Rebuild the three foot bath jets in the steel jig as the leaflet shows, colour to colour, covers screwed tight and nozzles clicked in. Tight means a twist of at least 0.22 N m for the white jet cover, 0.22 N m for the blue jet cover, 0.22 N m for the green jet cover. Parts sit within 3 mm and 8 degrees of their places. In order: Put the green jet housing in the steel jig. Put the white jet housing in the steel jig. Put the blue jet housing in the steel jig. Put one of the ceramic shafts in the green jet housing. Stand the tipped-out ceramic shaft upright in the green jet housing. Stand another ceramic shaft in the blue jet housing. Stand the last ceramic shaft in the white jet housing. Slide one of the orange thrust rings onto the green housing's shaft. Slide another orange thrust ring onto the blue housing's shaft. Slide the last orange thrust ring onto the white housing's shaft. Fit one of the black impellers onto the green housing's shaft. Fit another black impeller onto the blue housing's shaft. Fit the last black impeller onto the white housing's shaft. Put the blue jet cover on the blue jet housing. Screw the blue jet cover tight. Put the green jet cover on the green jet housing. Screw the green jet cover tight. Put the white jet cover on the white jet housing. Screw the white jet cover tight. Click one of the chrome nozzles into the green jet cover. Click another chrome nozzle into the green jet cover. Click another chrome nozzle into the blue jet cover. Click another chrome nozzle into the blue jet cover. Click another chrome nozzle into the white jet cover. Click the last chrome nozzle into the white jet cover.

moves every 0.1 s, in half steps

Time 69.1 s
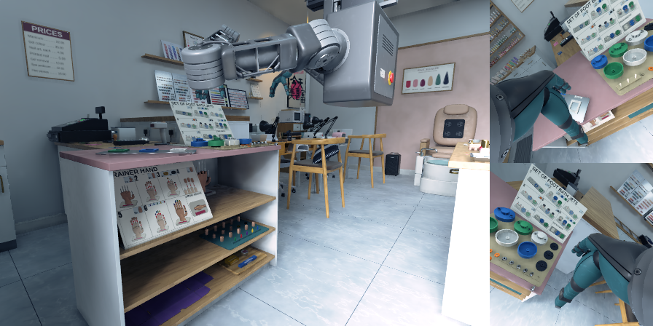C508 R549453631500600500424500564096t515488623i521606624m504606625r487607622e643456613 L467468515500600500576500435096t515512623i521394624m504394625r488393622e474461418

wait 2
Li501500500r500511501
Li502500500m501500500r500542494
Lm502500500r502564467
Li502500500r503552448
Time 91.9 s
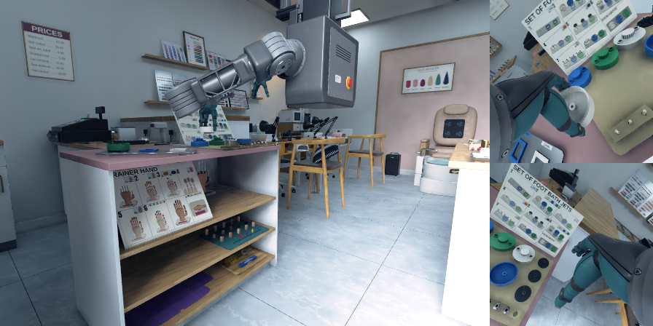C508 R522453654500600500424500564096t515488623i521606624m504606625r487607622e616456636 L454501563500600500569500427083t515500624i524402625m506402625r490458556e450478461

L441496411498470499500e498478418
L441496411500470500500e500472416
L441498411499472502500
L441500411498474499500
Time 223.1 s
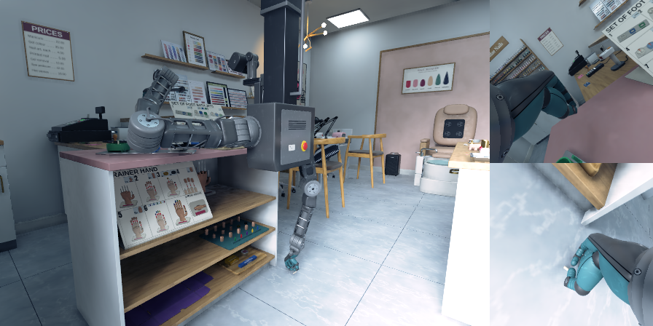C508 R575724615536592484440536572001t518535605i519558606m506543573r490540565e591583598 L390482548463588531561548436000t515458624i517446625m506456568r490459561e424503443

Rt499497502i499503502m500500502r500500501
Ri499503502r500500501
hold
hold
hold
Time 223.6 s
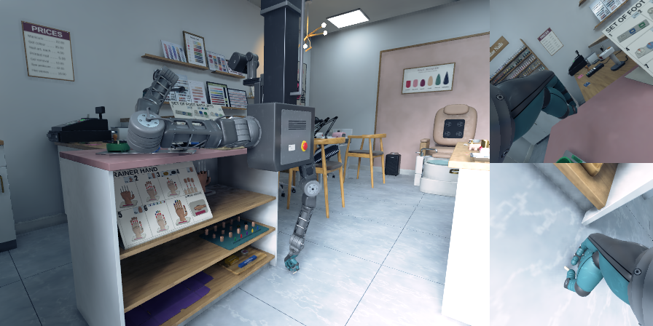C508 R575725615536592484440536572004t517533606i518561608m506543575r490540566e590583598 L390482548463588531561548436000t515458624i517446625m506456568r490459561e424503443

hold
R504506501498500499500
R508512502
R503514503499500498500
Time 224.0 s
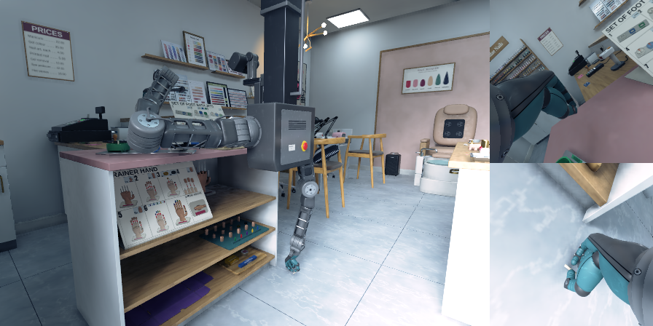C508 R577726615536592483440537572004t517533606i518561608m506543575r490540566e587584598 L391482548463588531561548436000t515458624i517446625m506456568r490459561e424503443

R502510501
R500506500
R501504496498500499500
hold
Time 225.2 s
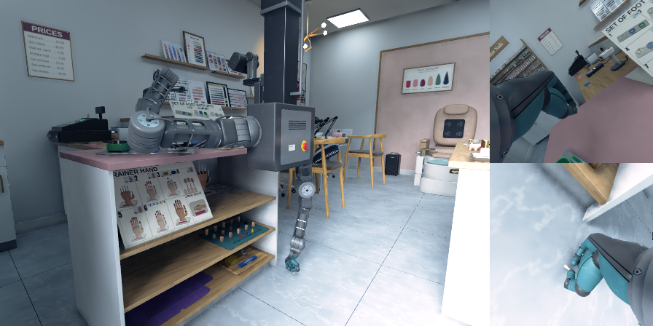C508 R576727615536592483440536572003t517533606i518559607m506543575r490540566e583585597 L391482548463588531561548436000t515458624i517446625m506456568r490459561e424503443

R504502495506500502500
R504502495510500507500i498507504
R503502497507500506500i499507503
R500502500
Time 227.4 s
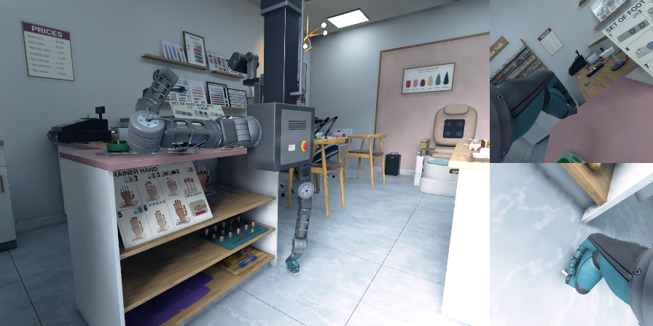C508 R577727615533594488439530573000t518540606i520551608m507543572r490540564e581585596 L390482548463588531561548436000t515458624i517446625m506456568r490459561e424503443

R498494485501500502500m500500497r500501498
R502478494505500506500r500501498e582486483
R513466504513500512500m500501498e594480480
R518462503520500518500
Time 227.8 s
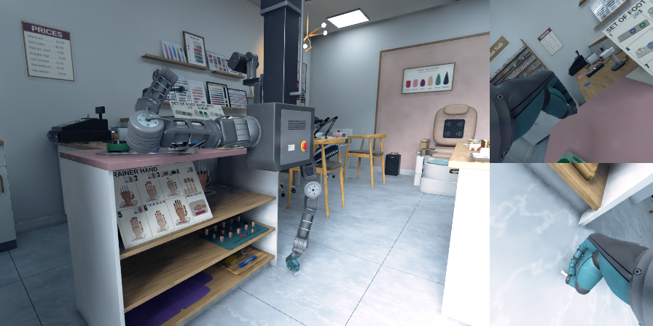C508 R577723614528596492438524575000t518540606i520551608m507544569r490541561e594583593 L390482548463588531561548436000t515458624i517446625m506456568r490459561e424503443

R511472491516500515500m500500499
R503482489509500511500t500501499
R497492491
R499498498501500502500
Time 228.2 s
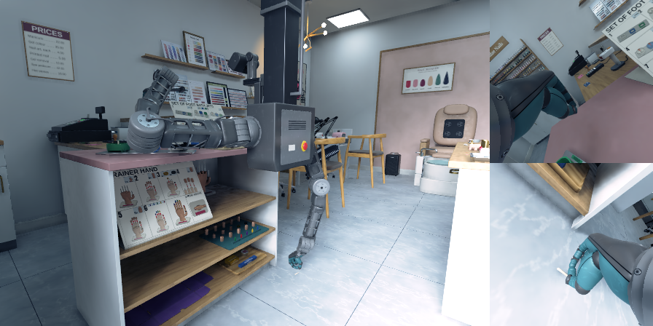C508 R578719613520598500437513576000t517540606i520551608m507544568r490541561e601580592 L390482548463588531561548436000t515458624i517446625m506456568r490459561e424503443

hold
hold
hold
hold
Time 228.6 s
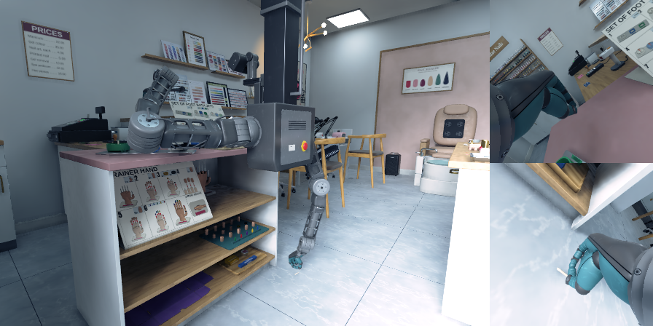C508 R578719613520598500437512576000t517539606i520551608m507544568r490541561e601580592 L391482548463588531561548436000t515458624i517446625m506456568r490459561e424503443

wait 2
Rt499501501i500499500
hold
Rt499502501
Rt500501501i500499500
Rt500501501
Rt500501501
Rt500501501i500499500
Rt500501501
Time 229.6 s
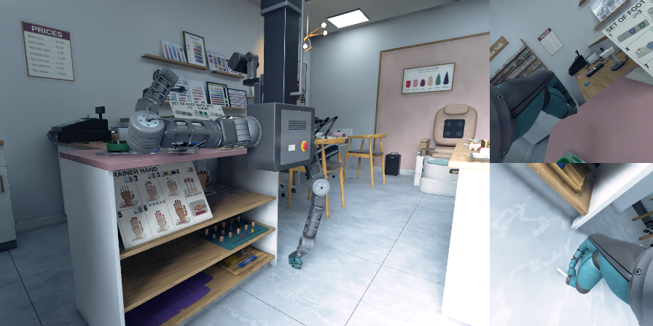C508 R578719613520598500437512576000t516540610i519552610m507544568r490541561e601580592 L390482548463588531561548436000t515458624i517446625m506456568r490459561e424503443

Rt500501501
Rt500501501i500499500
Rt500501501
Rt500501501
Rt500501501i500499500
Rt500497504i499503505
Rt499483512i498521514m500500502
Rt497465514i496541514m500499503r500499502
Rt499456509i498546507m500500505r500499504
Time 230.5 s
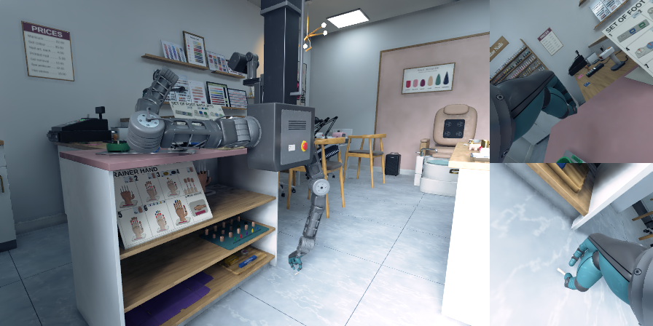C508 R578719613520598500437512576019t515524622i516573625m507543570r490541561e601580592 L390482548463588531561548436000t515458624i517446625m506456568r490459561e424503443

Rt500465501i499530500m500500504r500499505
Rt501480498
Rt500491498i500505499
hold
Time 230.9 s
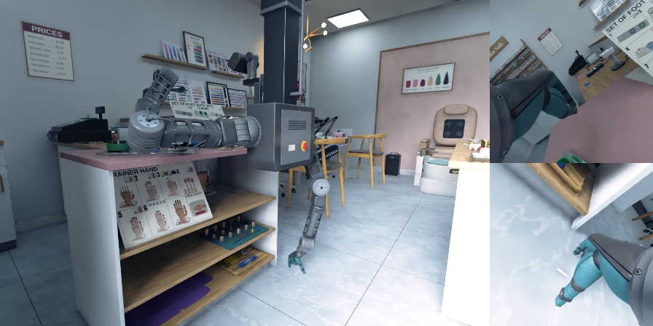C508 R578719613520598500437512576069t515489623i515604624m507543574r490540566e601580592 L390482548463588531561548436000t515458624i517446625m506456568r490459561e424503443

Rt500509501i500495501
Rt500511501i500488501
Rt500515501i500488501
Rt500512500
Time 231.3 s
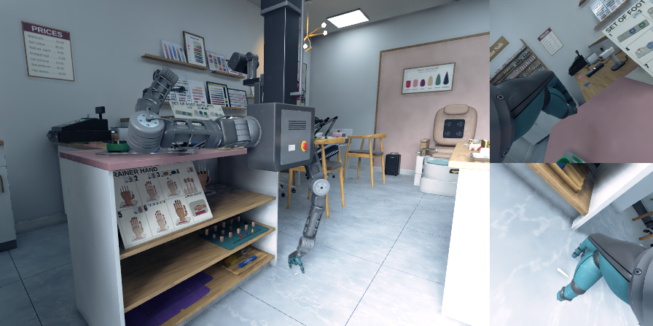C508 R578719613520598500437512576053t515499624i515592626m507543574r490540566e601580592 L390482548463588531561548436000t515458624i517446625m506456568r490459561e424503443

Rt500512500i500492499
Rt500513500i500491500
Rt500512500i500490500
Rt500511500i500489500
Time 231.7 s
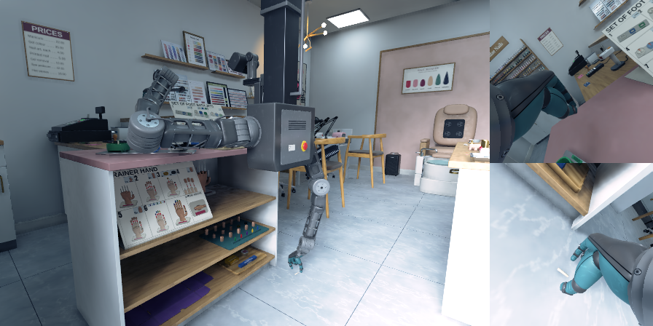C508 R578719613520598500437512576033t515515625i515582626m507543574r490540566e601580592 L390482548463588531561548436000t515458624i517446625m506456568r490459561e424503443

Rt500509500i500489500
Rt500508500i500488500
Rt500509500i500487500
Rt500510500i499493500
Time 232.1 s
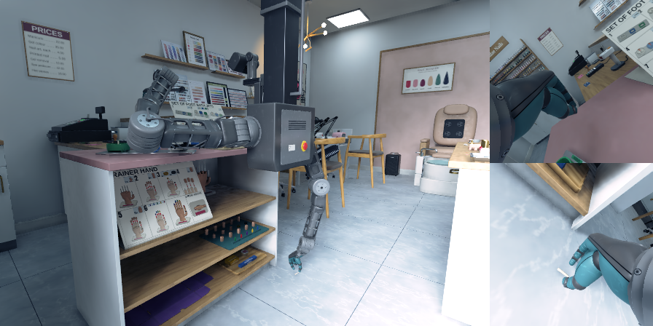C508 R578719613520598500437512576016t515525625i515568626m507543574r490540566e601580592 L390482548463588531561548436000t515458624i517446625m506456568r490459561e424503443

Rt500504500i500493500
Rt500504500
Rt500503499i501493499r500500499
Rt500502500i500499500r500501500
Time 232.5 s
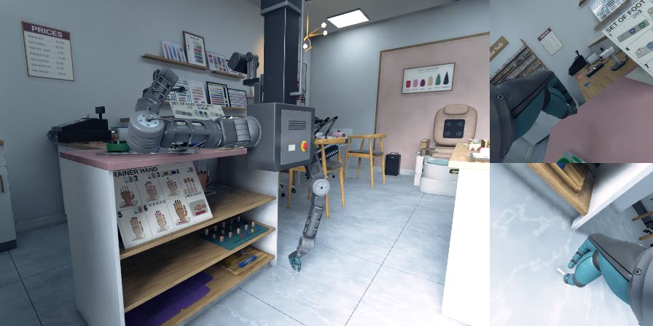C508 R578719613520598500437512576006t515531625i516561626m507543574r490540566e601580592 L390482548463588531561548436000t515458624i517446625m506456568r490459561e424503443

Ri500501500
hold
hold
R499508498500502500500r500499500
R497516497
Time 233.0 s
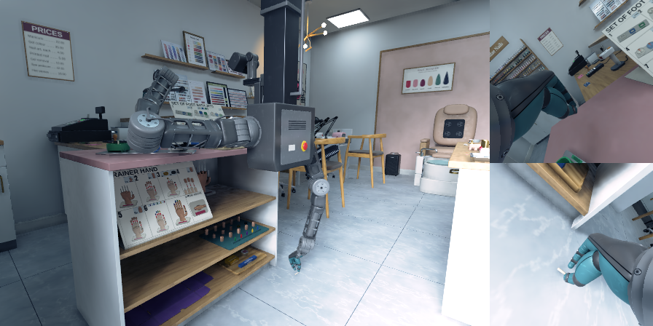C508 R578720613520598500437513577005t515532625i516561626m507543574r490541566e600581592 L391482548463588531561548436000t515458624i517446625m506456568r490459561e424503443

R493518496500502500500
R492514498
hold
R502502501
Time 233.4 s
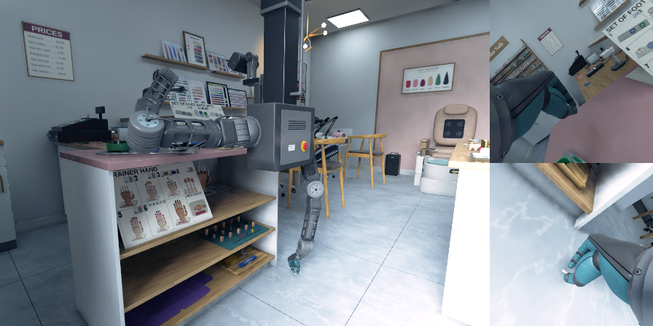C508 R577723612520598500438512577005t515532625i516561626m507543574r490540566e593583592 L390482548463588531561548436000t515458624i517446625m506456568r490459561e424503443

hold
hold
hold
hold
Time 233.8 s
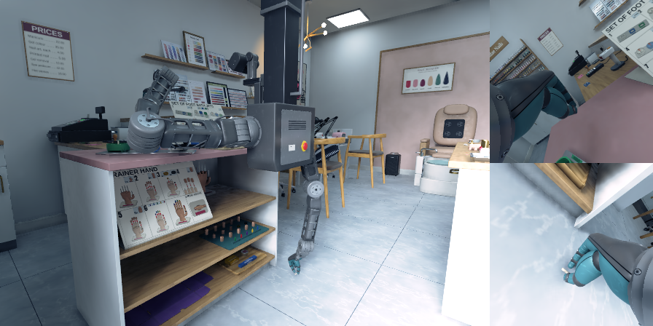C508 R577723612520598500438513577005t515532625i516561626m507543574r490540566e593583592 L390482548463588531561548436000t515458624i517446625m506456568r490459561e424503443

hold
hold
hold
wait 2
R501504498502502501500
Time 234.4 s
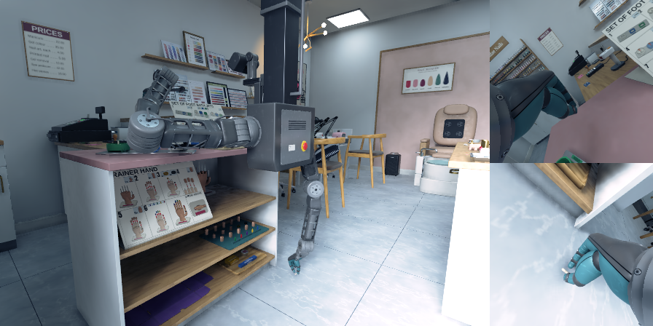C508 R577723612520598500438513577005t515532625i516561626m507543574r490540566e593583592 L390482548463588531561548436000t515458624i517446625m506456568r490459561e424503443

R502508499504502501500
R501508498503500503500
R500506500
hold
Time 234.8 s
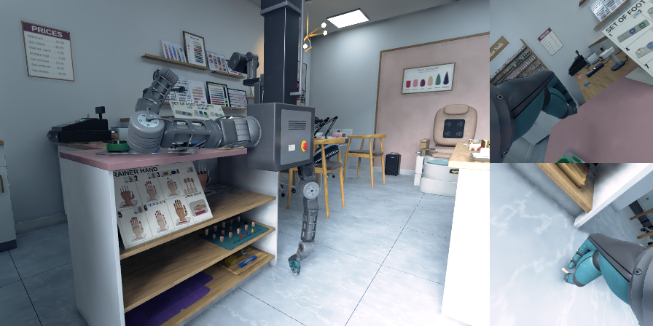C508 R578724613518598502438509578004t515532625i516559625m507543574r490540566e586585591 L390482548463588531561548436000t515458624i517446625m506456568r490459561e424503443

hold
Ri499505501
hold
Ri499506501
hold
Rt500506500i500500502
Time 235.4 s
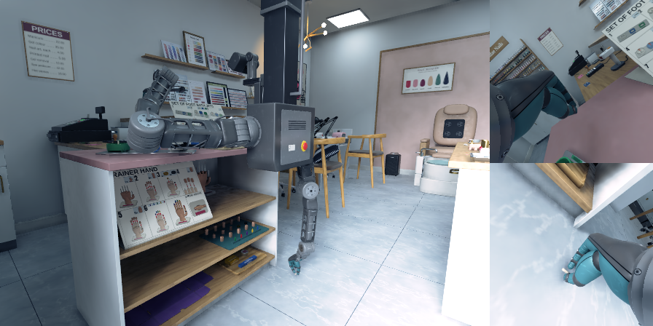C508 R578724613518598502438509578004t515532625i516559624m507543574r490540566e586585591 L390482548463588531561548436000t515458624i517446625m506456568r490459561e424503443

Ri500499501
Rt500506500i500498501
Rt500506500i500496501
Rt500500499
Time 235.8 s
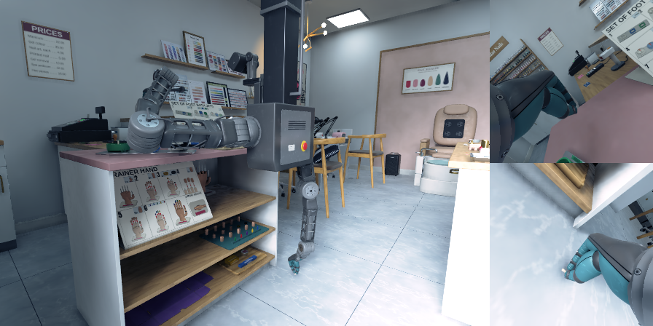C508 R577724613518598503438509578000t515538625i516555626m507543574r490540566e586585591 L390482548463588531561548437000t515458624i517446625m506456568r490459561e424503443

Ri500496500
Rt501506498i501497498m500500499r500500499
Ri501496498m500500497r500500497
hold
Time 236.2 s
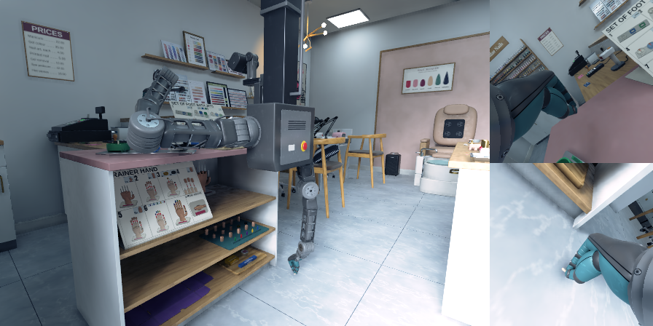C508 R577724614518598503438509578000t515542624i517553625m507543573r490540565e586585591 L390482549463588531561548437000t515458624i517446625m506456568r490459561e424503443

Rm500500497r500500497
Rm500500497r500500497
Rm500500497
Rr500501498
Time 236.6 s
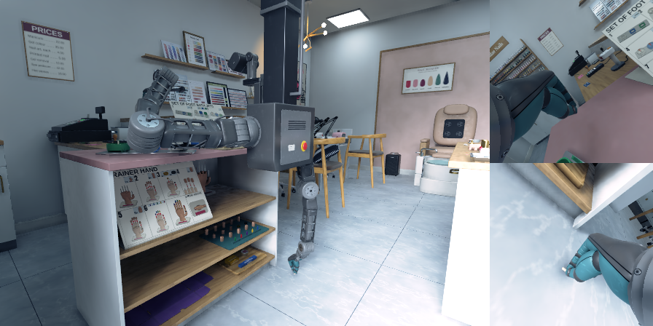C508 R577724614518598503438509578000t515543623i516553625m507544569r490540561e586585591 L390482548463588531561548437000t515458624i517446625m506456568r490459561e424503443

R505502489
R504502493
R501502498
R495502494
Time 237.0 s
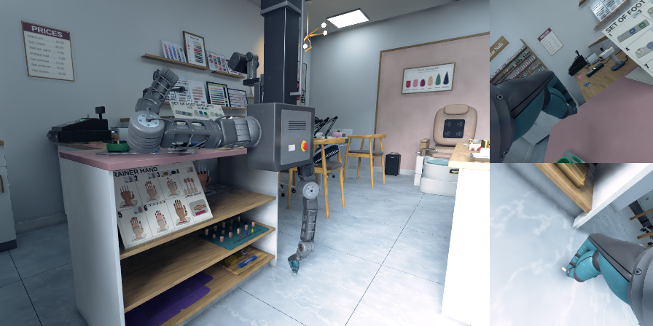C508 R577724613518598502438509578000t515543623i517553625m507543568r490541560e586585591 L390482548463588531561548436000t515458624i517446625m506456568r490459561e424503443

R491502487
R487502481500500500500
R482502478
R481502480
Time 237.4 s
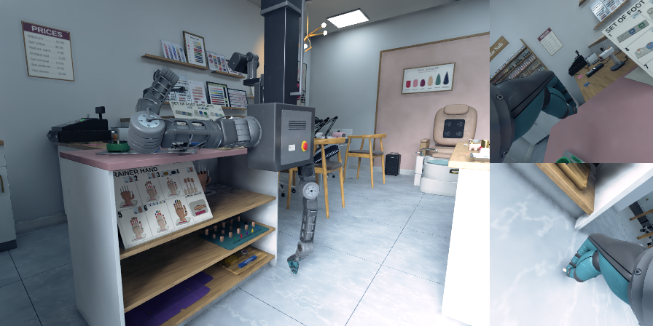C508 R575724612518598503438509578000t514543623i517552625m507543568r490541560e586585590 L391482548464588531561548436000t515458624i517446625m506456568r490459561e424503443

R484502483
R491502487
hold
hold
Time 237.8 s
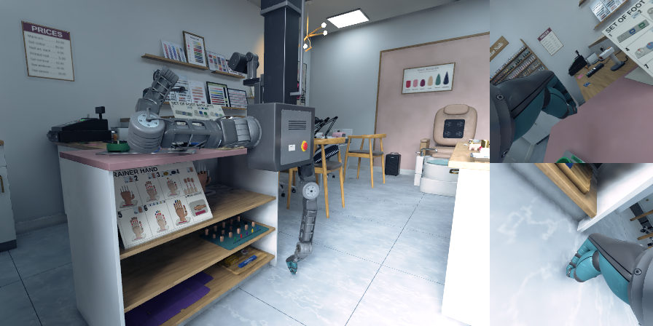C508 R574724610518598503438509578000t514543623i517552625m507543568r490541560e586585589 L391482548463588531561548436000t515458624i517446625m506456568r490459561e424503443

hold
hold
R498494491498500499500
R501486496
R516486509497498495500i500498499
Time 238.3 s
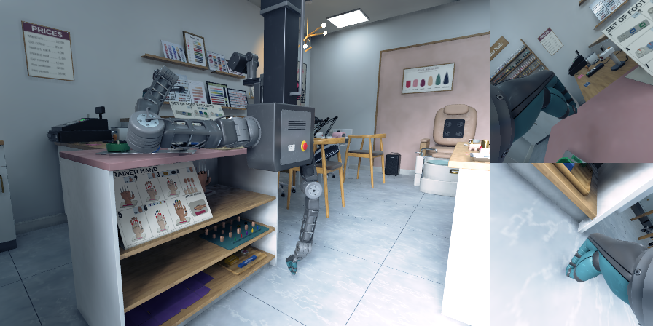C508 R573723609518598502438510578000t514543624i517552625m507543568r490541560e592584589 L390482548463588531561548436000t515458624i517446625m506456568r490459561e424503443

R527490523498498493500i500497499
R531494530497500495500
R531498528495500494500t501504499m500501499
R527502521495500494500r500501499
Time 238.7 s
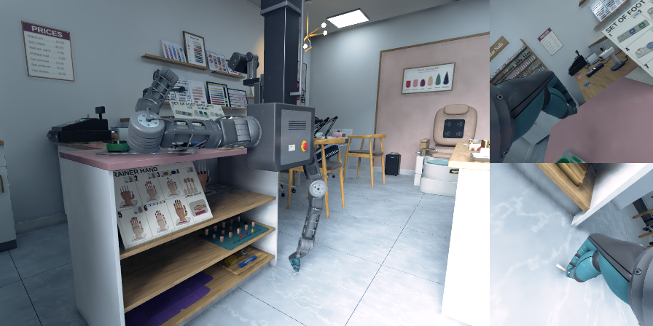C508 R580721614523597500438515577000t514542624i516553625m507544568r490541560e597582591 L390482548463588531561548436000t515458624i517446625m506456568r490459561e424503443

R522502517
R515500513499500498500t502503499
R510500507r500500501
R505502504m500499501
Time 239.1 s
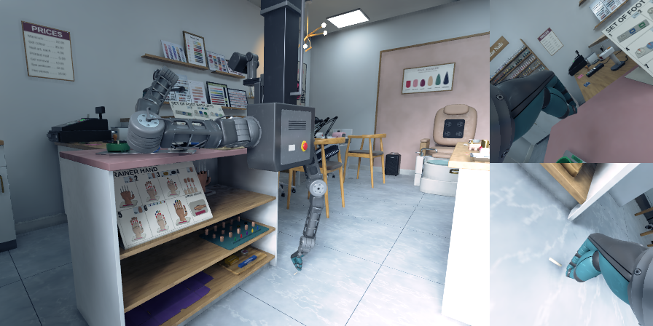C508 R584721617525597498439517577000t514542624i516553625m507544567r490542559e598581593 L390482548463588531561548436000t515458624i517446625m506456568r490459561e424503443

hold
hold
Ri501497499
hold
Rt501503499
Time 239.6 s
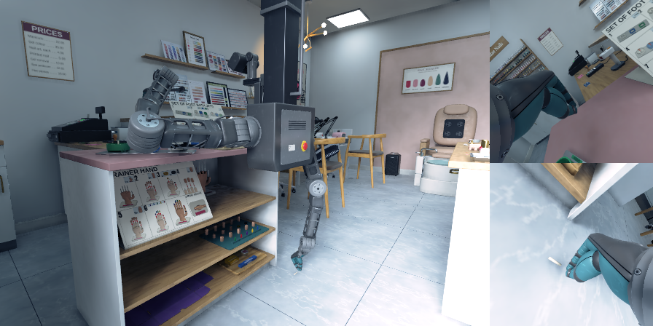C508 R584722617525597498439517577000t514542624i517553625m507543568r490542560e597582593 L390482548463588531561548436000t515458624i517446625m506456568r490459561e424503443

hold
hold
R497504497
R493508494i500498499
R491510495
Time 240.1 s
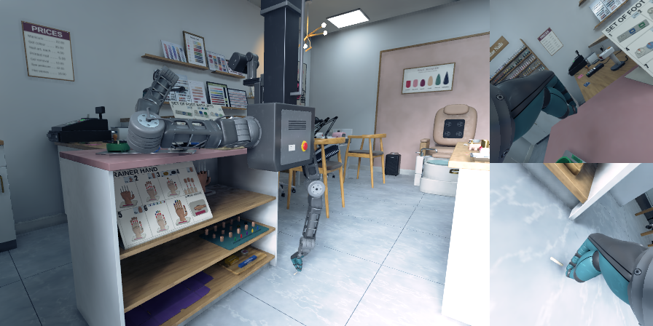C508 R583723617525597498439517577000t514542624i517553625m507543568r490542560e595582593 L391482548463588531561548436000t515458624i517446625m506456568r490459561e424503443

R493508496
R492504493t501502499
R488502490
R488500486499500502500
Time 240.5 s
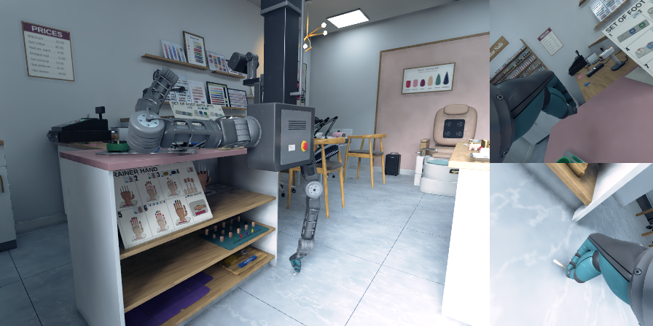C508 R581724615525597498439517577000t514542623i517553625m507543568r490542560e592583593 L390482548463588531561548436000t515458624i517446625m506456568r490459561e424503443

R484500483499500504500
R482500482499500504500
R482500484499502504500 Lt501496499i501504499
R484500485499502504500
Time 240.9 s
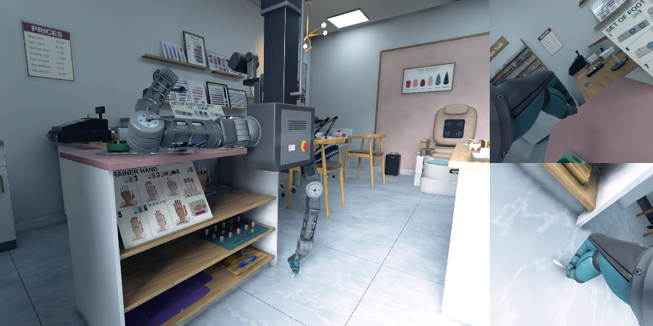C508 R577724611522597497439516577000t514542623i517553625m507543568r490542560e592583591 L390482548463588531561548436000t515458624i517446625m506456568r490459561e424503443

R484500483499500504500 Li500504499
R486500483 Lt500497499
R489500488 Li500503499
R493500494
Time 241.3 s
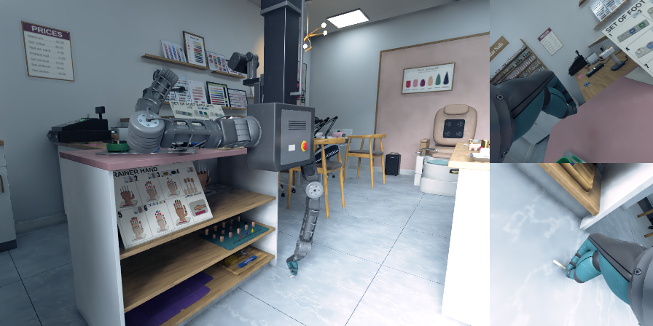C508 R574724608521598497438516577000t514542623i517553625m507543568r490542560e592584589 L390482548463588531561548436000t515458624i516447625m506456568r490459561e424503443

hold
hold
Ri500497499
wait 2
R502500501
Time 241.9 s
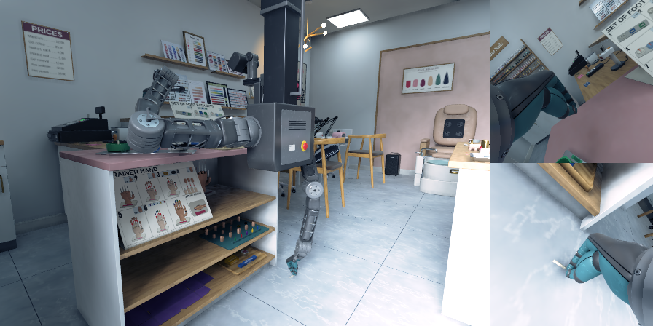C508 R574724608521598497438516577000t514542623i516553625m507543568r490542560e592584589 L390482548463588531561548436000t515458624i517447625m506456568r490459561e424503443

R502502499
R499502496
R490500491499500502500
R486500485
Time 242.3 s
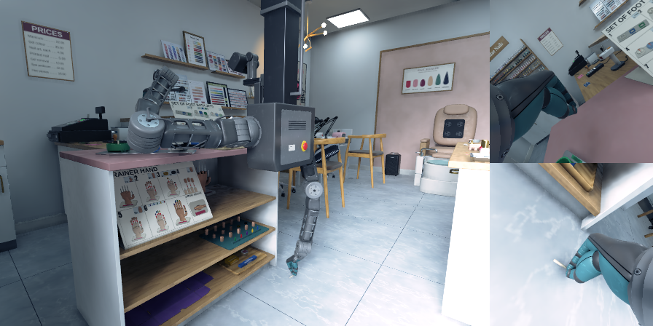C508 R574724608520598497438515577000t514541623i516553625m507543568r490542560e591584589 L390482548463588531561548436000t515458624i517447625m506456568r490459561e424503443

R484500485498500501500
R484500485
R484500485499502502500
R484500485499502502500
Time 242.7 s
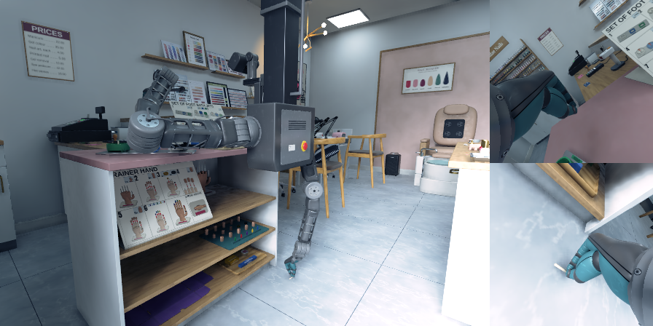C508 R570724604519598496439516577000t514542623i517552625m507543568r490542560e591584587 L390482548463588531561548436000t515458624i517447625m506456568r490459561e424503443

R482500484t502503499i501497499
R482500484498500501500t501504499
R484500485m500501499e496500501
R487500488499500502500i500497499r500500499
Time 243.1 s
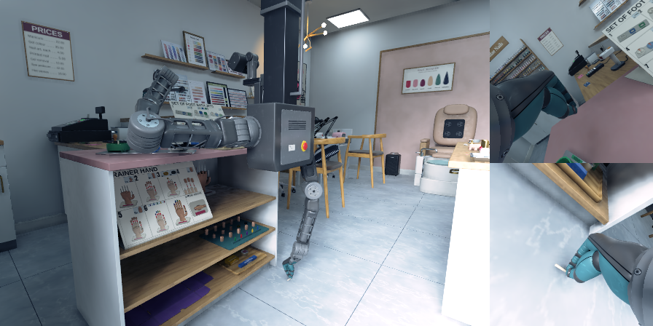C508 R567724600519598494439516577000t514543623i517552625m507544568r490542560e590584586 L390482548463588531561548436000t515458624i517447625m506456568r490459561e424503443

R490500493
R493500494
hold
hold
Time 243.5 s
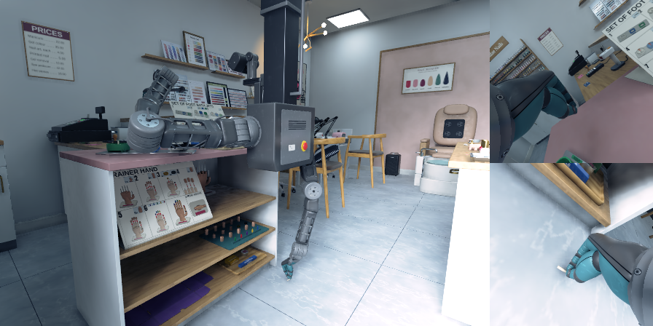C508 R565724599518598494439516577000t514542623i517553625m507544567r490542560e590584586 L390482548463588531561548436000t515458624i517447625m506456568r490459561e424503443

Lt501497498
hold
hold
Ri501497499
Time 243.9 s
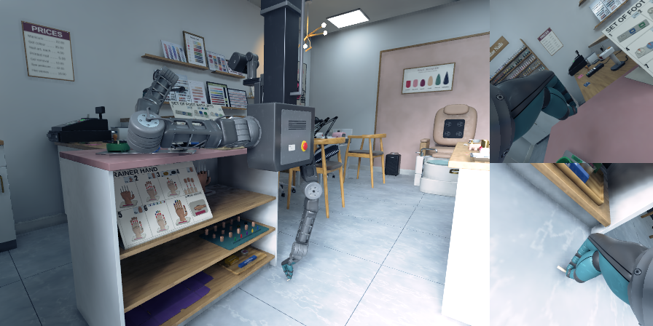C508 R565724599518598494439516577000t514542623i517553625m507544567r490542559e590584586 L390482548463588531561548436000t515459623i517447625m506456568r490459561e424503443

Rr500500501
Rm500499501
Rt501503499i500497499
R500494500500498500500
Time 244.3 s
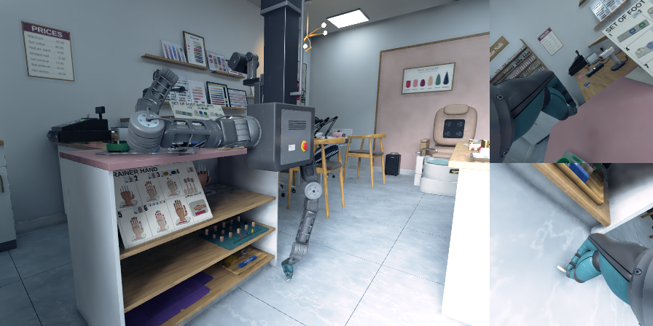C508 R565724599518598494439516577000t514542623i517553625m507544568r490542560e590584586 L390482548463588531561548436000t515459623i517447625m506456568r490459561e424503443

R501486498500496500500
R499480496498494501500
R498478493498492501500
R497482491499492502500
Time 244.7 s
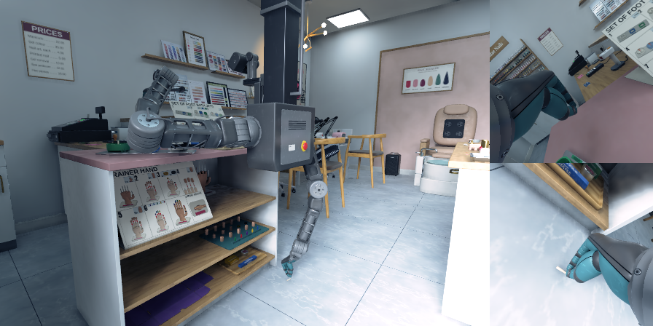C508 R565720598518598494435516574000t514542623i517553625m507543568r490542560e598582585 L391482548464588531561548436000t515459623i517447625m506456568r490459561e424503443

R495488490
Rt502502499
hold
hold
